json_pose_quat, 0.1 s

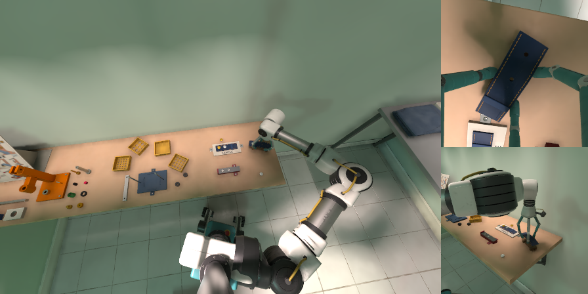R 636 -141 51, 0 0 -100, -100 -2 0, 54, tips 0 -34 199, 28 16 199, -29 17 199. Base. Camera 150 7 955, 42 10 -90, 22 -98 0
{"arm": {"position": [0.636, -0.141, 0.051], "rotation": [0.000, 0.714, -0.701, -0.002], "gripper": 0.054, "thumb": [0.000, -0.034, 0.199], "index": [0.028, 0.016, 0.199], "middle": [-0.029, 0.017, 0.199]}, "base": [0.000, 0.000, 0.000]}

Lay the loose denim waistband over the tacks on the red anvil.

{"arm": {"position": [0.635, -0.140, 0.053], "rotation": [0.000, 0.707, -0.707, -0.002], "gripper": 0.053, "index": [0.028, 0.017, 0.200], "middle": [-0.029, 0.016, 0.199]}}
